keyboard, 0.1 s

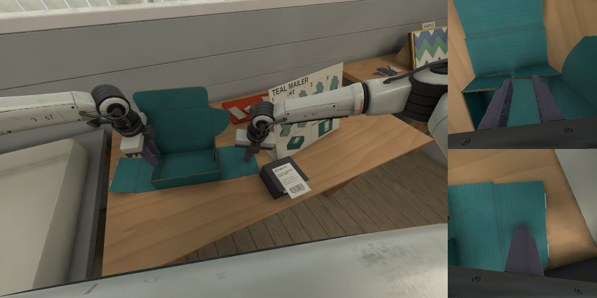R 97 524 360, -5 99 13, 100 6 -7, 0. L -259 458 321, -1 99 11, -16 -11 98, 35. Base. Head -8 52. Camera 1340, 0 79 62, 100 0 0

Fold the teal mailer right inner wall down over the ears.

R> d1 f1
